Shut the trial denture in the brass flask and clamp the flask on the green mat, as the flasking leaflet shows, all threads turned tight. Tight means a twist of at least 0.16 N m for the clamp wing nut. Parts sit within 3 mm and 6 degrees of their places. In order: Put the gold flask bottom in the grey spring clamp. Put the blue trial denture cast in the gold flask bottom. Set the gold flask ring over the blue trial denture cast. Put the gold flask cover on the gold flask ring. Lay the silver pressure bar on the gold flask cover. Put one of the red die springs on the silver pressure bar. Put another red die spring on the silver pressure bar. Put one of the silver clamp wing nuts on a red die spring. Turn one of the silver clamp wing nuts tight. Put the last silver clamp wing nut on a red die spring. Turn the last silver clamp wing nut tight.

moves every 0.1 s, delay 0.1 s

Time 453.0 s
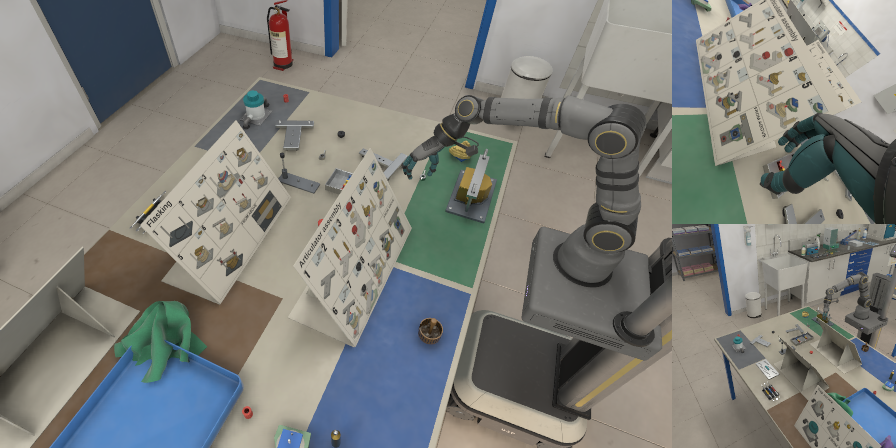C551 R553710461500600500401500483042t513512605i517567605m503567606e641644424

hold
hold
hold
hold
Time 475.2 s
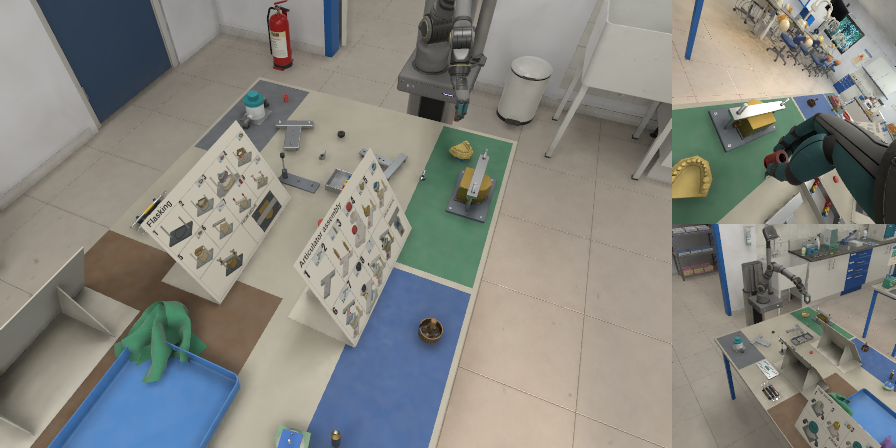C551 R593709528500600500498500400012t512526605i518551605m504551605e601646630

hold
hold
hold
hold
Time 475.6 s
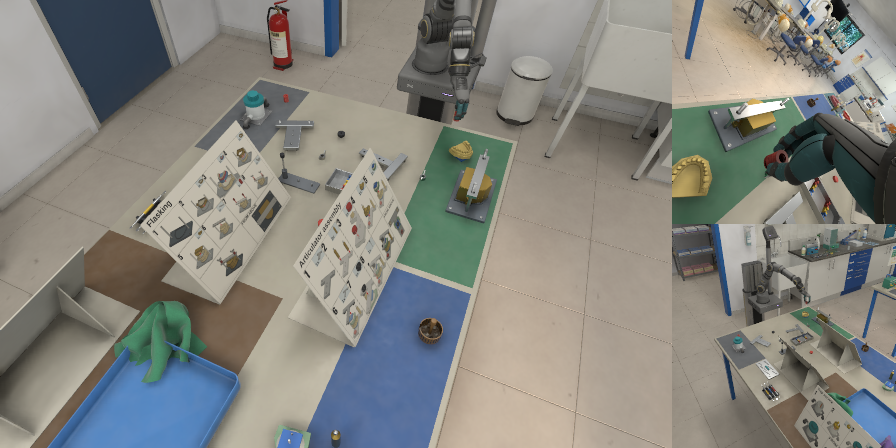C551 R594709528500600500498500400012t512526605i518551605m504551605e601646630

R501500498
R509502489500498500500
R519504477500496500500
R532506464500494500500
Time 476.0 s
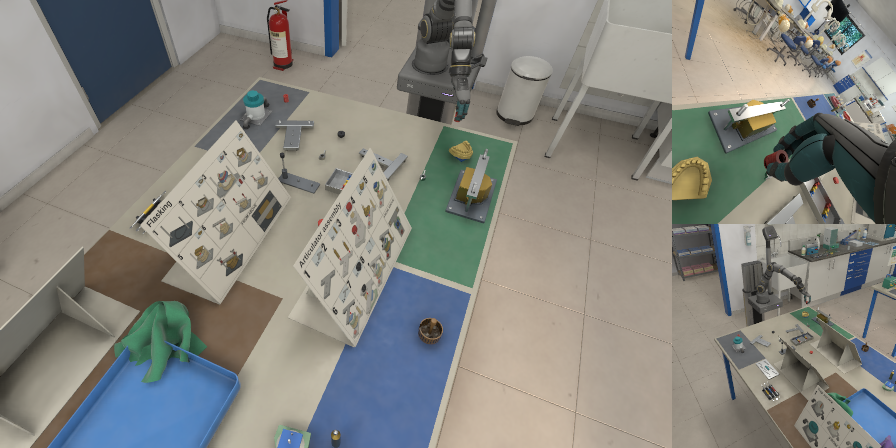C551 R596709525500600501499501400012t512526605i518551605m504551605e602648628

R541507456500493499500
R544508456500492499500
R542508460499493499500t502511497
R534510469499494499500
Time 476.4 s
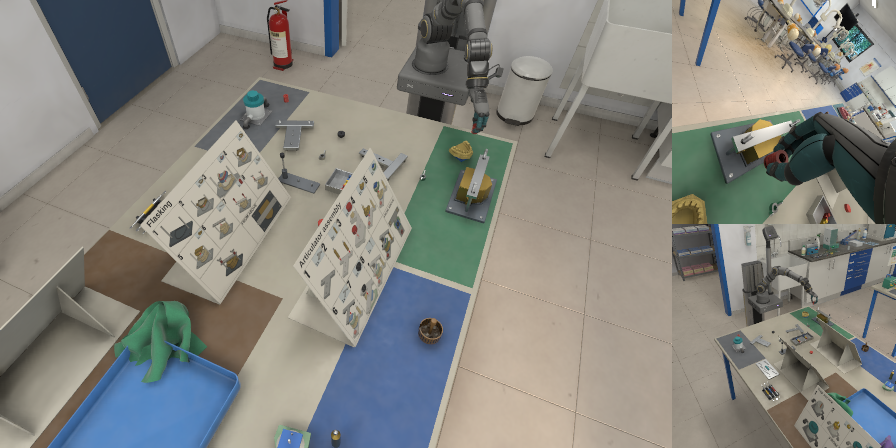C551 R609712511500600501507501400012t513526605i518551605m504551605e605658615

R526512478
R515515487
R507517494499499500500t502507498i499496499m500498500
R502513498
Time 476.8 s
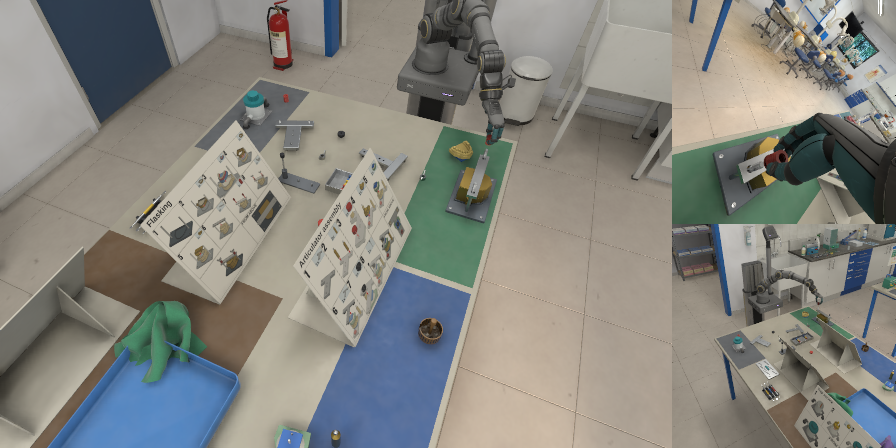C551 R616716506500600501510501401013t513526605i518551605m504551605e607664609

Rm500498499
R499502500t500507498
hold
hold
